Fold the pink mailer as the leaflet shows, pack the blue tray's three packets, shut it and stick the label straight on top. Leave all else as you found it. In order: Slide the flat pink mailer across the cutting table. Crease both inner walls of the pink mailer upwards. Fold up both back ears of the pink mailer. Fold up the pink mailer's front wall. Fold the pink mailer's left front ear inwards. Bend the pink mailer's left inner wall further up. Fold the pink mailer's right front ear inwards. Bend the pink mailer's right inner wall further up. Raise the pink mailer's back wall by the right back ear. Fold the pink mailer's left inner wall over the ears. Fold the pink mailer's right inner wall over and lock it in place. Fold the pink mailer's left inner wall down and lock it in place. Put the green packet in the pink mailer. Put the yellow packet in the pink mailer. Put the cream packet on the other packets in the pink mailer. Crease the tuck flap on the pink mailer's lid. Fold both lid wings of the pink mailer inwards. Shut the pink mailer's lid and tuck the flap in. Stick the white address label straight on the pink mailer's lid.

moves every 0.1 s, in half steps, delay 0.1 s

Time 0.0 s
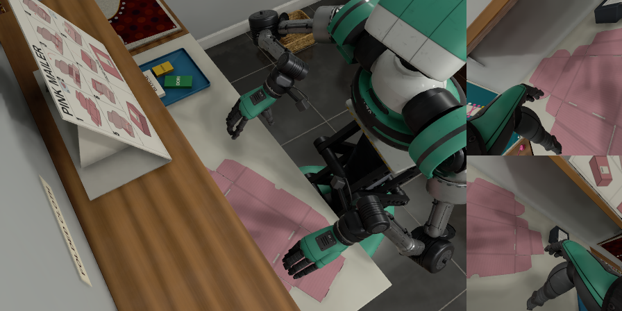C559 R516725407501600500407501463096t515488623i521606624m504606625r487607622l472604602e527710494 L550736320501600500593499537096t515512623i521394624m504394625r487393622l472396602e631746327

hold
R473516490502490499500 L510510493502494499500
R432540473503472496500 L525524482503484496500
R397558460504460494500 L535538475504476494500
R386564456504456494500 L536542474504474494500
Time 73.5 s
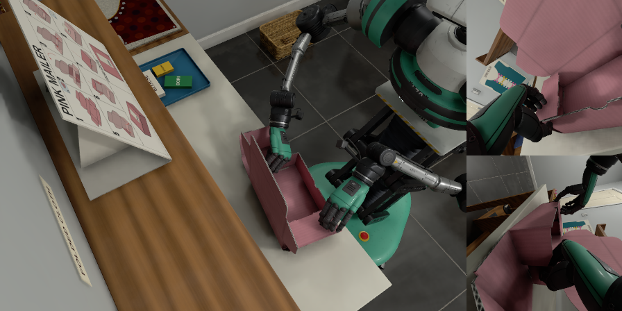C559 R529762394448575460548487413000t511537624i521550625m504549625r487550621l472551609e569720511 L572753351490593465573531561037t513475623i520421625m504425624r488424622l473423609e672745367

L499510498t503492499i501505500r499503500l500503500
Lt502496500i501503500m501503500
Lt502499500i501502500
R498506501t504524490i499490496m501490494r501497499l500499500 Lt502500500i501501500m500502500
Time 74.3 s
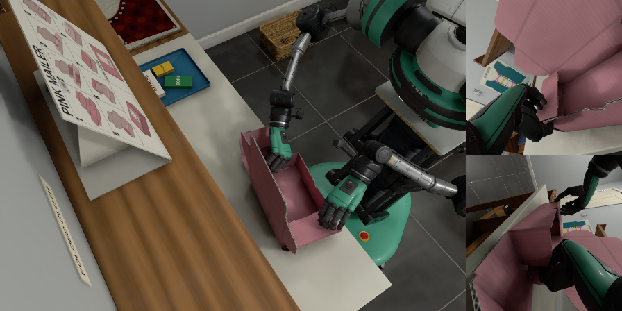C559 R529762394448576460548487413001t510535624i521551626m503551626r487551621l472552610e569719511 L572752351494593464574528561038t514477624i520421625m504427625r487429622l473427609e670745365

R506436508506506475500t500498499i500502500m500502499r500503500l500503500
R512388516511510457500t501494500i500510501m500509500r500508500l500507500 L499512498
R513366523513510448500t503490500i500515501m500514500r500511500l500511500 Lt501500500
R508380540509510449500t504486501i500517500m501512499r501514500l500514500
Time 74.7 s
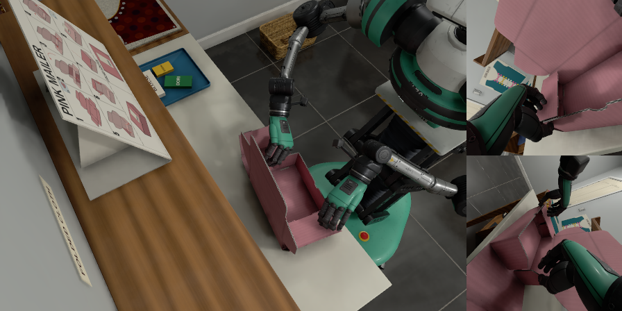C559 R532748397462586466541483410011t511531624i521558626m503557625r487557621l472558610e566716512 L572752351494593464574528561038t514477624i520421625m504427625r487429622l472427609e670745365

R490424578497506461500t503485500i500515499m501513499r501516500l501514500
R475466607489504476500t502486500i500514499m500514500r500517500l499517500
R470494605486502489500t501492500m500513500l501513499e540406589
R472502586487500495500t500498501m500508501r500506500e537426564
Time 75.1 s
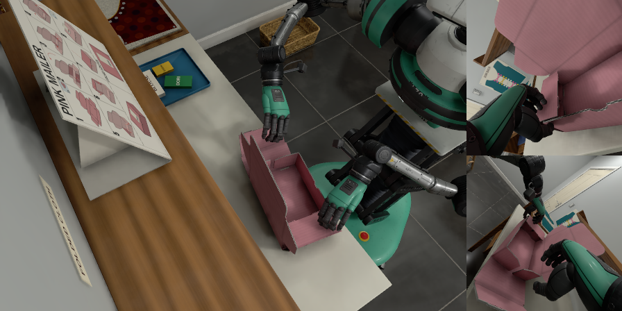C559 R531734413482592465532472410047t515514624i521577625m504575625r487577622l472578610e565703522 L572752351494593464574528561039t514478624i520421625m504427625r487429622l472427609e670745365

R473506575488500497500t500501500l501503499e546482540
R470510587487500495500t500501500m500501500e573556523
R463516613484502494500e588582514
R467550604487502495500e574570503
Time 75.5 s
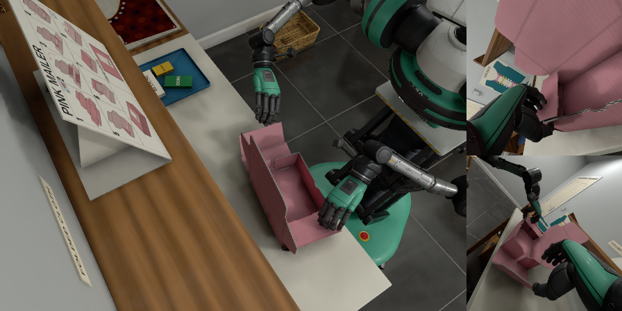C559 R526735430484588455531462413052t515514624i521580625m504580625r487580622l473583609e576698532 L572752351494593464574528561039t514478624i520420625m504427625r487429622l472427609e670745365

R479596568492500497500e542550491
R489620523e517542481
R498620496e508542474
R501584488e504530480
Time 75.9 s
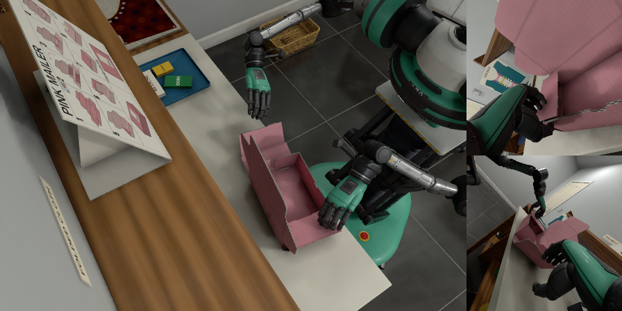C559 R522753441486586450531456416052t515513624i521580625m504580625r488580622l473583609e586711531 L572752351494593464574528561040t514478624i520420625m504427625r487429622l472427609e670745365

R503540492
hold
hold
hold
R497502499
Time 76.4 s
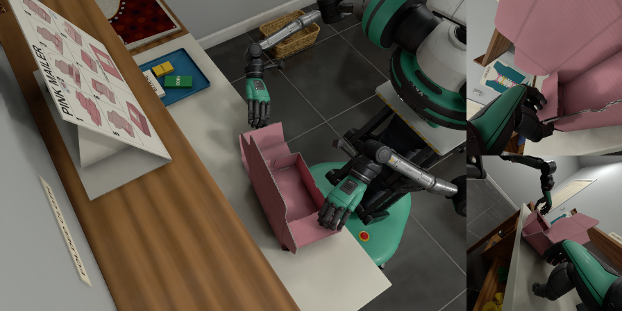C559 R523760440486586451531457415052t515513624i521580625m504580625r488580622l473583609e586715528 L572752351494593464574528561040t514478624i520420625m504427625r487429622l472427609e670745365

hold
R505502482498502501500
R513502458496502500500
R521502441495500498500
R522500439495500498500
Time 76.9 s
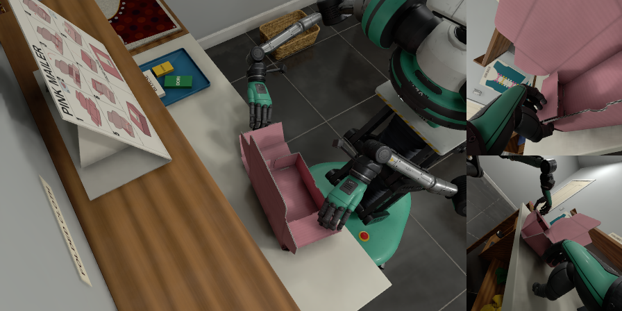C559 R525761435485585449530455416052t515513624i521580625m504580625r488580622l473583609e587716527 L572752351494593464574528561040t514478624i520420625m504427625r487429622l472427609e670745365

R521494446486502498500
R518482454474504497500e520530482
R514478460467504496500e529538477
R515478462467504496500
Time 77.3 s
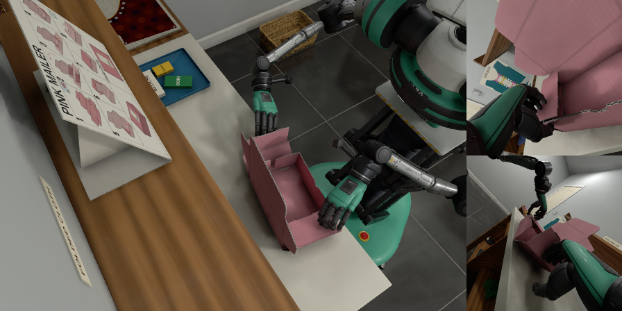C559 R529758424486578439528444422051t515513624i521580625m504579625r488580622l473583609e588721524 L572752351494593464574528561040t514479624i520420625m504427625r487429622l472427609e670745365

R510484471474504497500
Ri501502500
hold
Ri501503500
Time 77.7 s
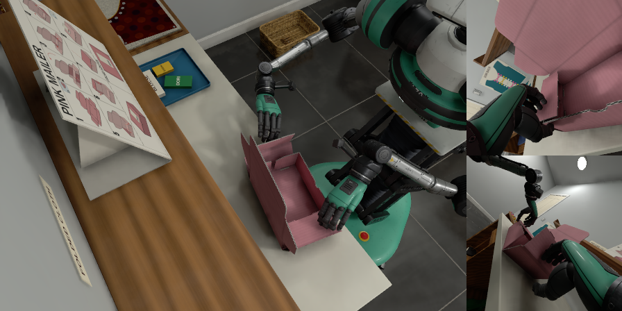C559 R531755420486569429525433430051t515513624i521579625m504580625r488580622l473583609e593727519 L572752351494593464574528561040t514479624i520420625m504427625r487429622l472427609e670745365

hold
Ri500503500
hold
R505490482i500503500
R511476462i500503501
R516470444501502502500
R517472439500504504500i501503501
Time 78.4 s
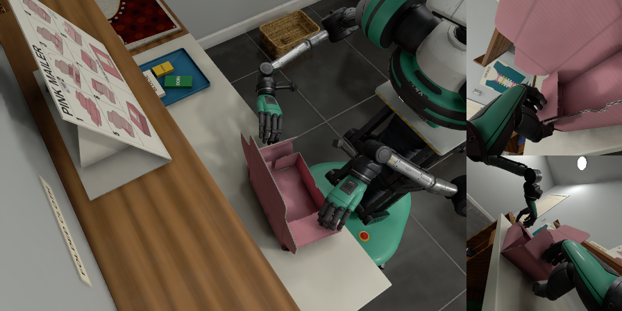C559 R532753416486569429525433430052t515513624i521580625m504580625r488580622l473583609e592727519 L572752351494593464574528561040t514479624i520420625m504427625r487429622l472427609e670745365

R521482437502506508500
R521490437502506510500e485500492
R518498440512506512500e466486498
R515504448523506516500i500501499
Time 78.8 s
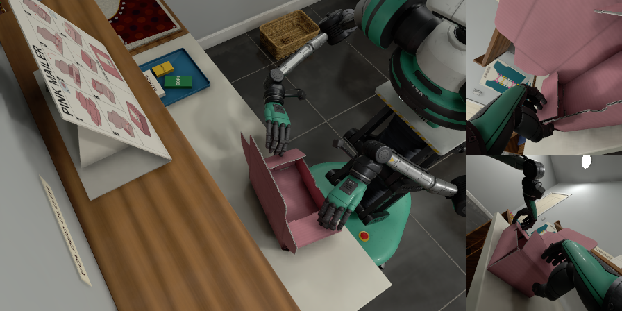C559 R536749404480569431526435428053t515513624i522582626m504580625r488580622l473583609e590728517 L572752351494593464574528561040t514479624i520420625m504427625r487429622l472427609e670745365

R511510457528504518500
R508514465529504519500i500500499
R503518474529504519500i500499500
R500520482528504522500
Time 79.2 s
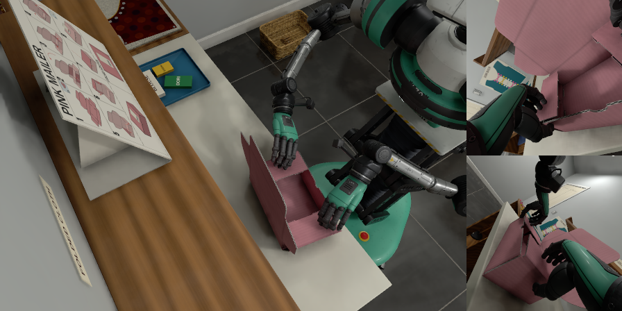C559 R538751396470577444530452417053t515513624i521583625m504580625r488580622l473583609e579722517 L572752351494593464574528561040t514479624i520420625m504427625r487429622l472427609e670745365

R498524486528504522500i499498500
R497526488528506522500
R496520491521504517500i500498500
R496510495511502508500
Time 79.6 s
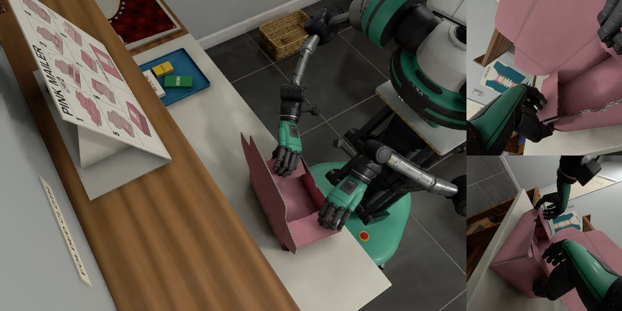C559 R538755393456581461533474409053t515513624i520581625m504580625r488580622l473583609e577725512 L572752351494593464574528561040t514479624i520420625m504427625r487429622l472427609e670745365

hold
hold
R496504500497500504500t500504500m500496500r500496500l500495500
R492506502494502505500t500505500m500495500r500495500l500494500
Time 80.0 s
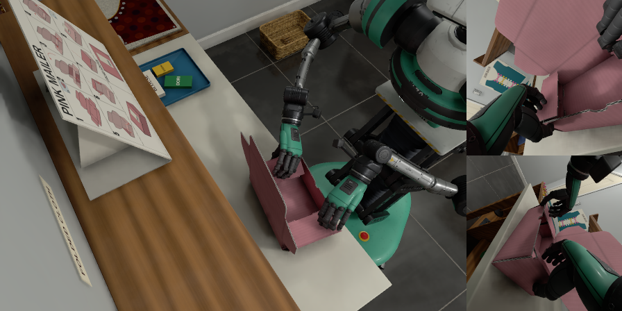C559 R537756393453581465533479408052t515513624i521581625m504580625r488580622l473583609e577726510 L572752351494593464574528561040t514479624i520420625m504427625r487429622l472427609e670745365

R490508502493502508500t501500500r500495500l500494500
R490508502493502508500t500499500m500496500r500495500l500494500
R490508502492502506500i500499500m500496500r500495500l500494500
R493512503493502503500m500496500r500495500l500495500
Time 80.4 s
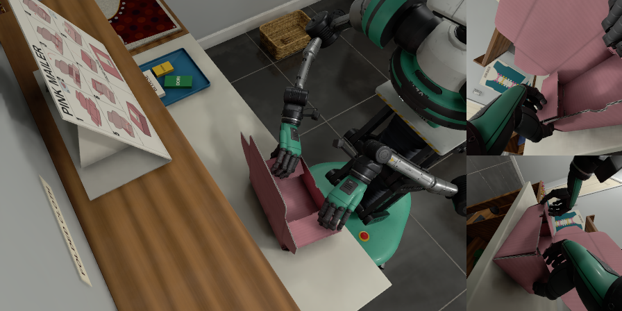C559 R536757394449577461533476409049t515514624i521581625m504575625r488574622l473575609e579726512 L572752351494593464574528561040t514479624i520420625m504427625r487429622l472427609e670745365

R493512503493502503500m500496500r500495500l500495500
R493514503493502503500t500503500i500499500m500501500r500501500l500502500
R493514503493502503500t500508499i500497500m500499500r500502500
R493514503493502503500i500496500
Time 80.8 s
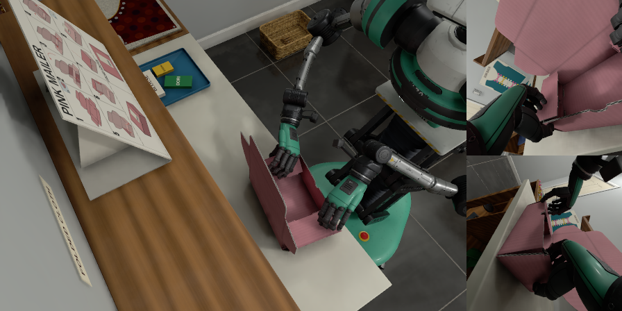C559 R535759394446573458533472410047t515515624i521581625m504573625r488569622l472570609e580725514 L572752351494593464574528561040t514479624i520420625m504427625r487429622l472427609e670745365

R491514504495502503500
R491516504497502504500t501503500
R489518505499502503500i500495500m500496499
R489518505499502503500t501501500
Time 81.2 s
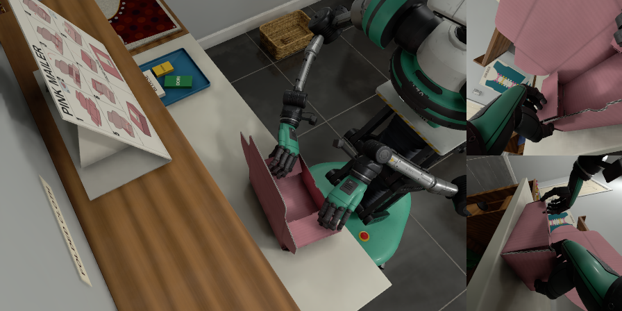C559 R535760395444569454533468411043t514520624i521582625m504575626r488571622l472573609e581725515 L572752351494593464574528561040t514478624i521420625m504426625r487429622l472427609e670745365

R487516506t500501500m500496499
R489514505501502502500t500502500
R490512502505502502500t500506499i500494499m500494499r500497500l500498500
R491510500509502505500t500507499i500494499m500493499l500497500
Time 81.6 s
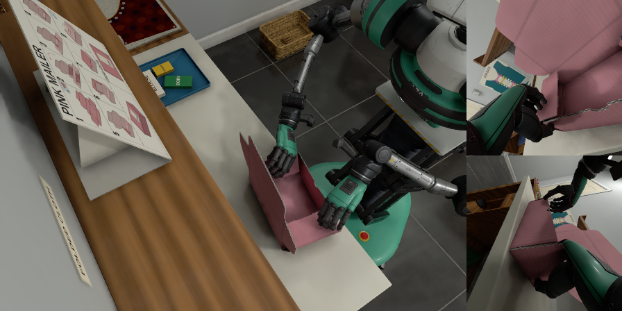C559 R533763396443568454533468411039t515522624i521578625m504574625r488572622l472573609e581724516 L571752351494593464574528561040t515478624i521419625m504427625r487429622l472427609e670745365

R491512500512500506500t500507499i500494500m500493499r500497500l500497500
R494514501512500503500t500505499i500495500m500493499l500497500
R494516501510502502500t500504499i500495499m500493499l500497500
R494514501505502502500t500503499i500495499m501493499r500498500l500497500
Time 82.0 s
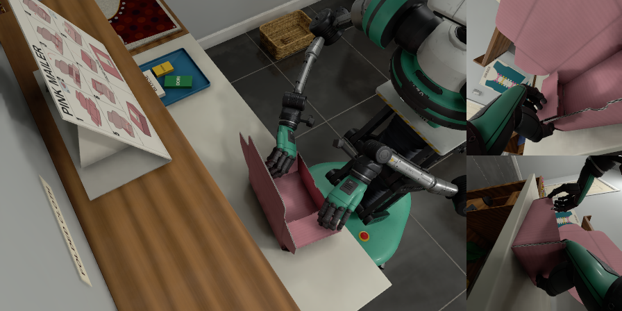C559 R533764396441569459533474409027t515530623i521573625m504570625r487569622l472570609e582726514 L572753351494593464574528561041t515478624i521419625m504426625r487429622l472427609e670745365

hold
R497502499500500500500 L497502499500500500500
Rr500498499
Rt501504500m500494499l500499500
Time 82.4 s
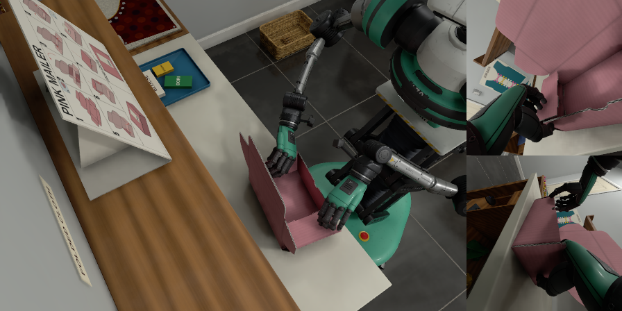C559 R533764396441570460533476409024t515531622i521571624m504569625r487568622l472567609e582727514 L572752351494593464574529561041t515478624i521419625m504426625r487429622l472427609e670745365

hold
Rt501505499l500499500
Rt501506499i500497500m500494499l500498500
R496514500505500502500 L497508499501500497500
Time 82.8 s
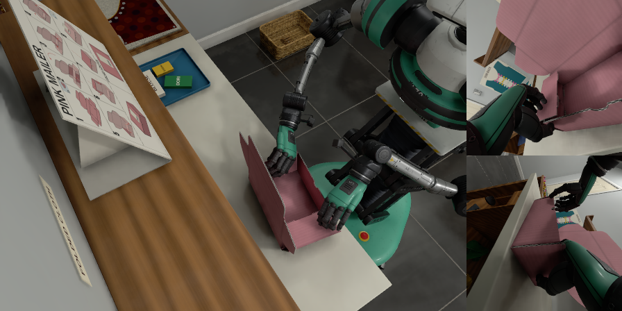C559 R533764396441570460533476409023t515530623i521570624m504568625r487567621l472566609e582727514 L571752351494593464574529561040t515478624i521419625m504427625r487429622l472427609e670745365

R492528502513502505500 L496514497503500496500
R492534502516502506500 L496516497505500496500
R492536502515502504500t501504499i500497500m500494499
R491534500511500504500t501505499i500496500m500493499l500499500
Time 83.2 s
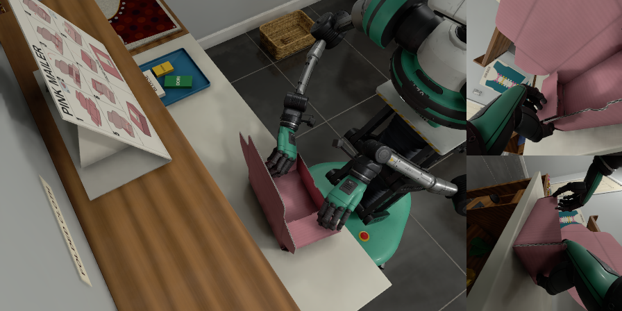C559 R533764396439571464533481407020t515532623i521568625m504566625r487566621l472564609e583728512 L571753351494593464574528561041t515478624i521419625m504426625r487429622l472427609e669745366

hold
Rt501506499i500497500m501494499l500498500
Rm501494499l500498500
Ri500497499l500498500
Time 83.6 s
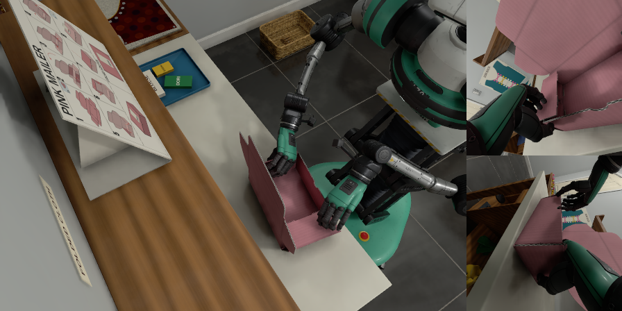C559 R533765396440573467533485407016t514533623i521565625m504563626r487566621l472563609e582729511 L571753351494593464574528561041t515478624i521419625m504426625r487429622l472427609e669745366

Rt502507498m500494498l500498500
hold
hold
Rl501499500
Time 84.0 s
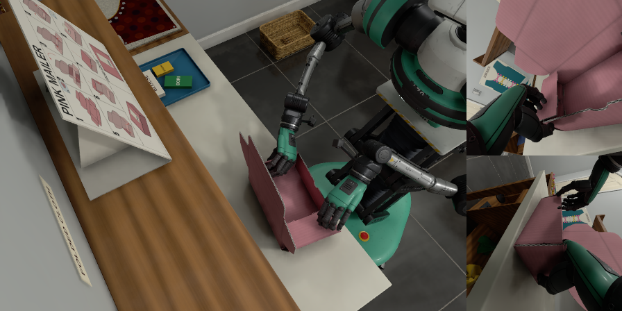C559 R533765396440573468533486407014t514533623i521562624m504562626r487566621l472561609e583729511 L571753351494593464574528561041t515478624i521419625m504426625r487429622l472427609e669745366

R491526500t503515495i499494498m501492497r500499500
R491520500t504526489i499488496m501489496r500498500l501498500
R493516499t505529488i499488496r500497500
R493516499t505528487i500489496m500489495
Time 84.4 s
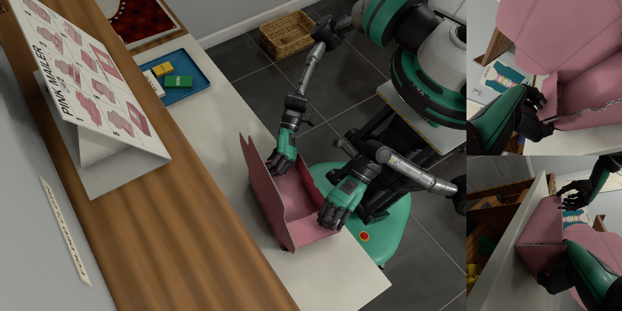C559 R532765396439573468532486406010t514535622i521560623m504560625r487565621l472561609e583729511 L571753351494593464574528561040t515478624i521419625m503426625r487429622l472427609e669745366

Rt505528487r500497499
Rr500497499l500497499
R495520498
R493528499
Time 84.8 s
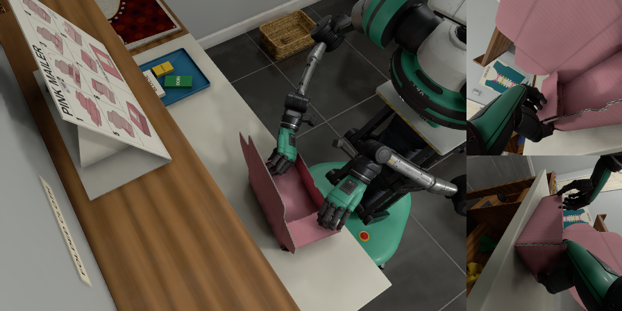C559 R532765396439573469532487406008t514536622i521558623m504559625r487562620l473561609e583730510 L571753351494593464574528561040t515478624i521419625m503426625r487429622l472427609e669745366

R493532499
Rt505528487m501490496l500498500
R493532499
hold
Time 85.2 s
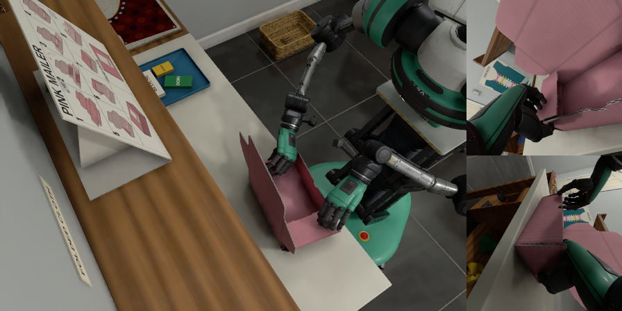C559 R532765397439573470531487406007t514536622i521557623m504558625r487561620l472561609e583730510 L571753351494593464574528561041t515478624i521419625m504426625r487429622l472427609e669745366

Rl500497499
hold
hold
hold
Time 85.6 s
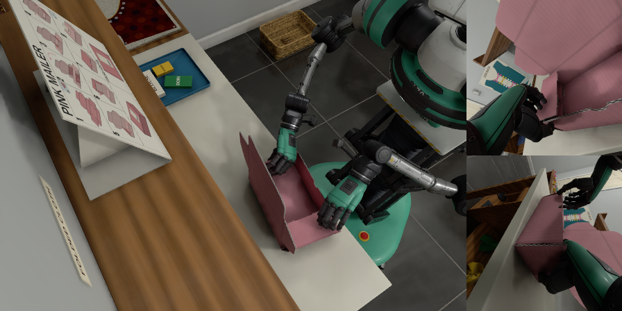C559 R532765397439573470531487406005t513536622i521555622m504557625r487561620l472561609e584730510 L571753351494593464574528561041t515478624i521419625m504426625r487429622l472427609e669745366

R495520498
R495510498
hold
R494510496
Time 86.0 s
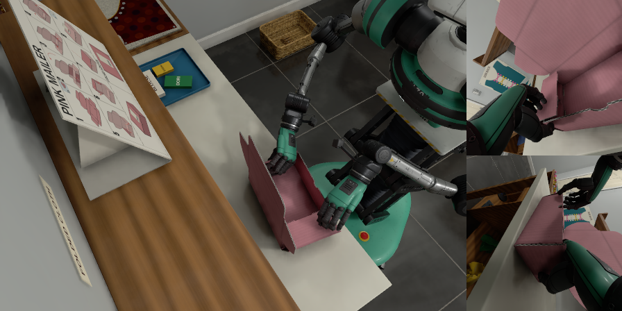C559 R532765397439574471531488406004t514537622i521555622m505557625r487561620l472561609e583730510 L571753351494593464574528561040t515478624i521419625m503427625r487429622l472427609e669745366

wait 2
R495516498
R495520498
R495526498t504527488
R495532498
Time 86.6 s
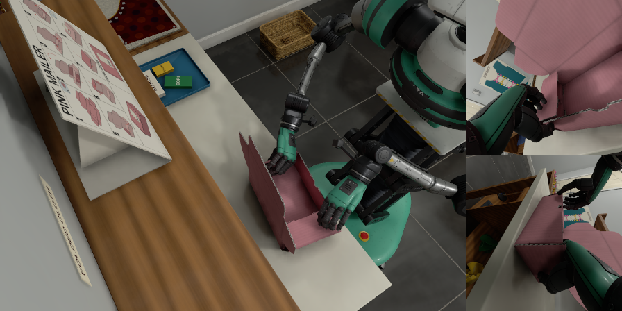C559 R532765397439573470531488406004t514537622i521555622m505557625r487561620l473561609e583730510 L571753351494593464574528561040t515478624i521419625m503427625r487429622l472427609e669745366

hold
hold
R495534498t505524489i499495498m500493496l500498500
Rt504519493i499498500m500495498r500500501
R495536498t504515495i500500501m500496498r500501501
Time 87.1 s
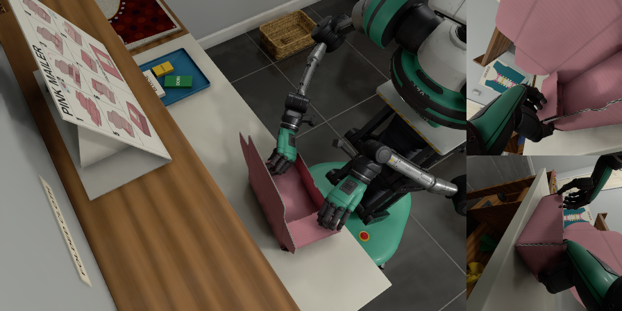C559 R532765397439573470531487406004t513537622i521555622m504557625r487561620l472561609e583730510 L571753351494593464574528561041t515478624i521419625m504426625r487429622l472427609e669745366

Rt504512496i500501500
Rt504511496i500502500m500497498r500499500
Rt503509497i500503500
Rt503509498i500503501m500498499
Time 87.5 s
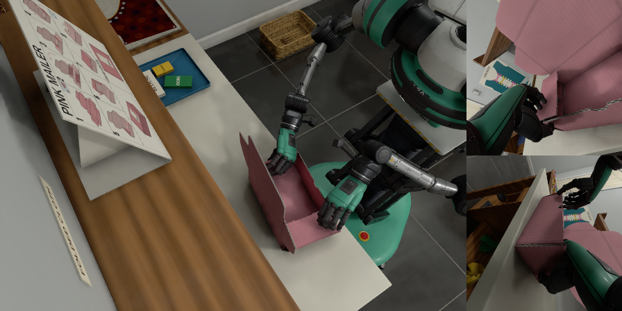C559 R532766397439574470531487406006t513535622i520556623m504557625r487561621l472561610e583730510 L571753351494593464574528561041t515478624i521419625m504426625r487429622l472427609e669745366

R493534499t504508498
R493534499t504508498
hold
Ri500501500
Rt504508498
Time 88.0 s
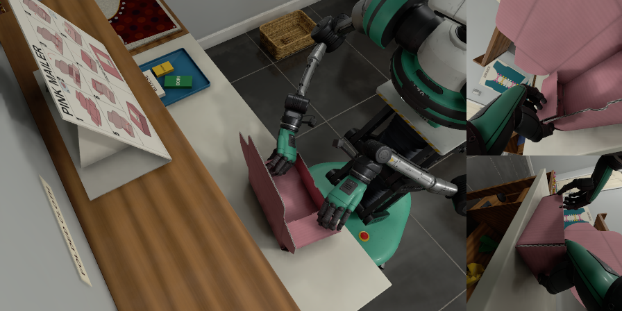C559 R533766396439573469531487406009t512534623i520560624m504556624r487560621l473560609e583730510 L571753351494593464574528561041t515478624i521419625m504426625r487429622l472427609e669745366

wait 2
R494526501t504516495i500496499m500497499r500499500 Lt500501500l500499500
R494520501t506527489i500490497m500494497r500498500l500498499 L496514497t500504500m500498501r500496500l500495500
R493514499t506529487i500489496m500493497r500497499 L500506496t500507500i500501500m500495500r500492500l500492500
R493508499t506530486i500491497m500491496 L505494496t500507500m500493500r500491500l500491500
L506484495t500505500
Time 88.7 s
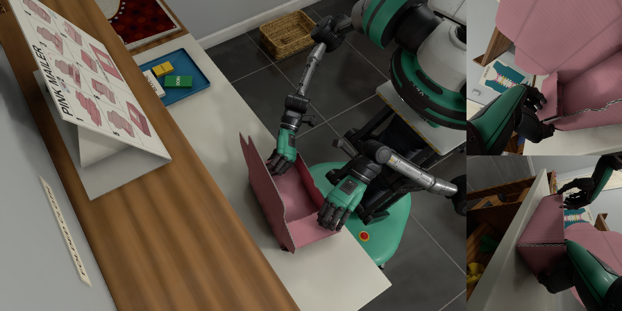C559 R532766396439574470531488406005t513536623i521554622m504556624r487559621l473560609e583730510 L572752351494593465574528561045t515482624i521418625m503425625r487425622l472423609e669745366

L508472494m501498501
R496508500 L510452484i501502501
L514434469502504499500
L515432453502518499500
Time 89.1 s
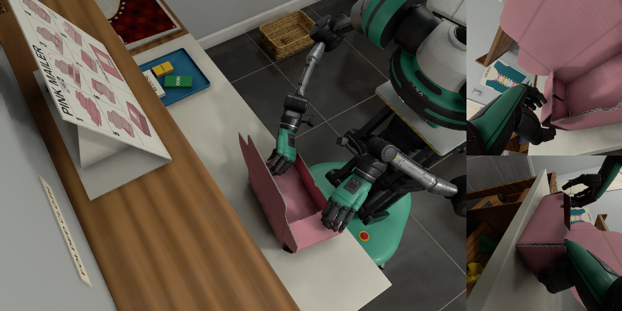C559 R532766396439573469532487406004t513536623i521554623m503556625r487559621l473561609e583729511 L573747349496594465574526562052t515486624i521419625m504420626r487419622l472417609e668745365

Rl500498500 L517442443504536500500
L515460438506550499500
L511474439509560500500i500499499
L508482443509564500500
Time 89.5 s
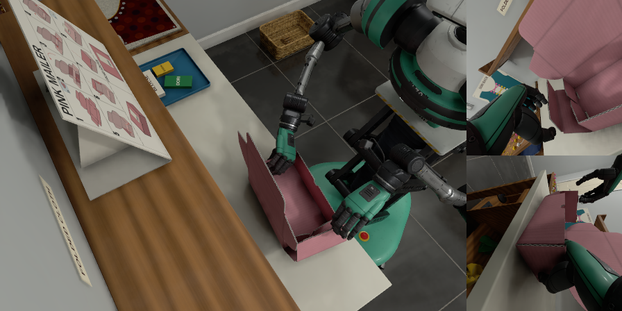C559 R532766397440573468533487407004t513536623i521554623m503556625r487559621l473560609e582728511 L576735339489595470586524545051t515486624i522420626m504420626r487419622l472417609e672742357

L508486443509564500500
L508490443508564503500
L506492442509564505500
L504498443508564507500
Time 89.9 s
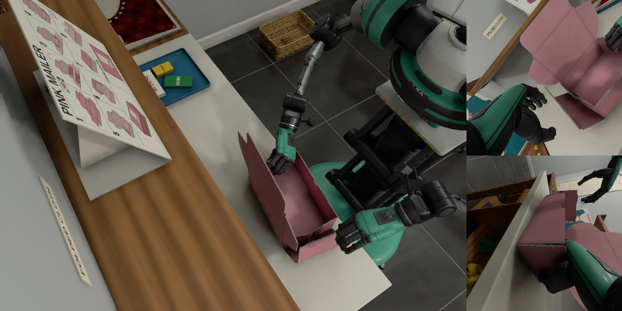C559 R532766397440573468533487407004t513536623i521554623m503556625r487559621l473560609e582728511 L578731328478596483597523506052t515486624i522420625m504420626r487419622l472417609e681736344

Rt505529487i499491496m501490495 L502504444507562510500
L500514445505562515500e490482474
L499518445505560520500e473490480
L497524446505560524500e459492479
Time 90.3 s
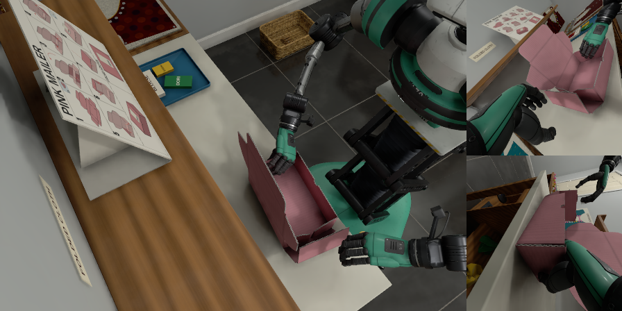C559 R532766397440573468533487407004t513537623i521555623m503556625r487559621l473560609e582728511 L579732317468595499589530466052t515486624i522419625m504420626r487419622l472417609e683730335

L496528449504560527500e447490476
L492534455505558529500
L487542468506554532500
L478562504514546535500
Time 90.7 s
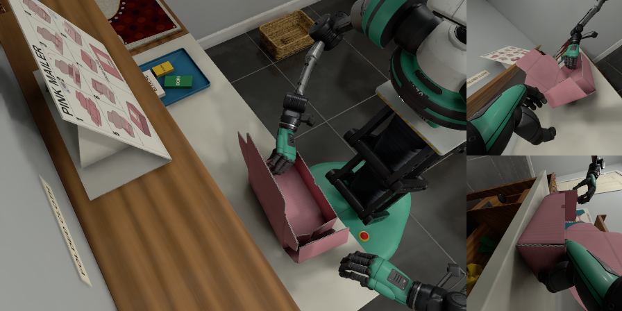C559 R532766396440573468533487407004t513537623i521555623m503556625r487559621l473560609e582728511 L578736307454587519561546436052t515486624i522419625m504420626r487419622l472417609e673728331

L470574534521536534500
L477556535517520523500
L488524517
hold
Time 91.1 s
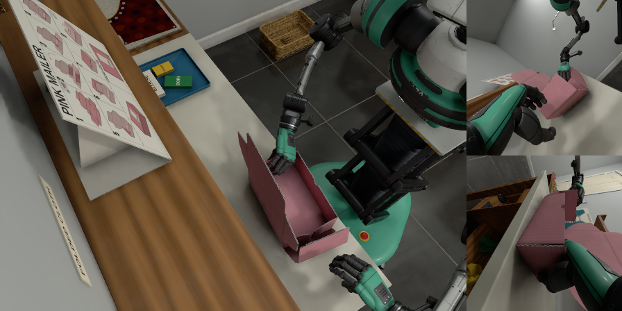C559 R532766396440573468533487407004t513537623i521555623m503556625r487559621l473560609e582728511 L573748312444572541531565430052t515486624i522419625m504420626r487419622l472417609e660729332

hold
hold
hold
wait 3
L492514519501498502500
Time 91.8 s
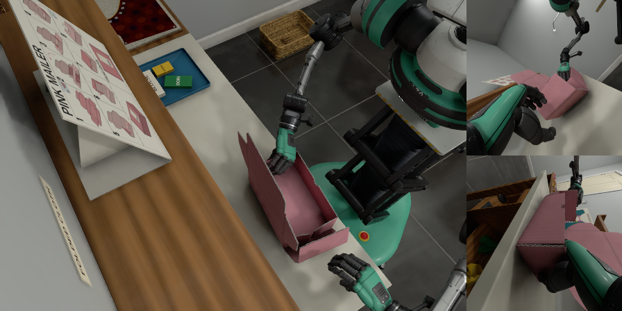C559 R532766396440573468533487407004t513537623i521555623m503556625r487559621l473560609e582728511 L573748312444571541531565431052t515486624i522419625m504420626r487419622l472417609e660729332

L487528542501496502500
L484536556
L484530554503496501500
Rt504528487m502489495r501498500l499497499 L483514552504496503500
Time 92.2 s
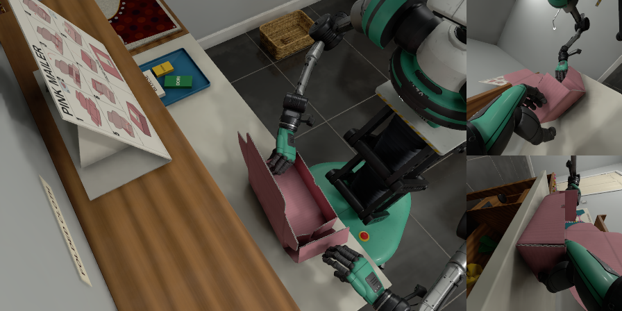C559 R532766396440573468533487407004t513537623i521555623m503556625r487559621l473560609e582728511 L571753320442571540532565431052t515486624i522419625m504420626r487419622l472417609e662732337

L480494551504496503500
L476476551499496503500i500500501
L473470555497496504500
L472478558494494505500
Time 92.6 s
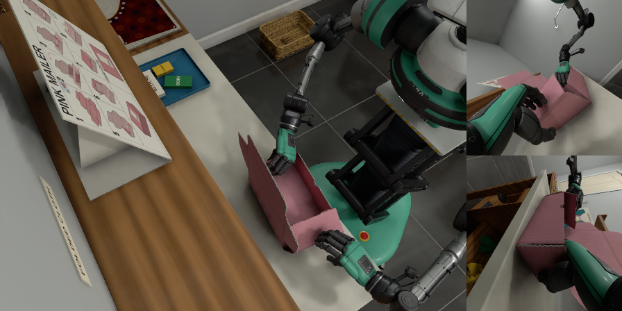C559 R532766396439573469533487406004t513536623i521554623m505556625r488559621l472560609e582729511 L567751330440569539533567433052t515486624i521420625m504420626r487419622l472417609e664736343

L470488558491494504500
L472500553480494500500
L473504546471494496500
R497508499 L477510540467496491500
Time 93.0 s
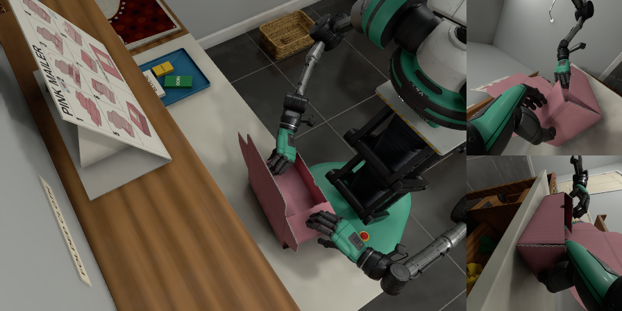C559 R532766396439573468533487406004t513536623i521554623m505556625r488559621l472560609e582729511 L561749341437572530534560428052t515487624i521420626m504420626r487419622l472417609e666739349

L479514530464496490500
Rm499490495r500497499l501497500 L484518518463496493500i500500499
L488522512464494495500
L491526509465494497500
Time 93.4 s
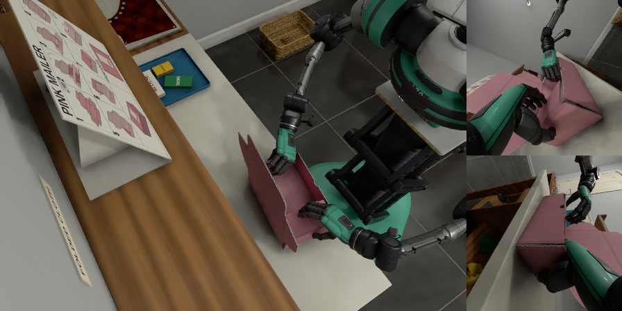C559 R532766396439573469533487406004t513536623i521554623m505556625r488559621l473560610e582729511 L558753346441580509540538417053t515487624i521419625m504420626r487419622l472417609e667739348

L490526507466496498500
L493516503477498498500
hold
L498502501i500501501
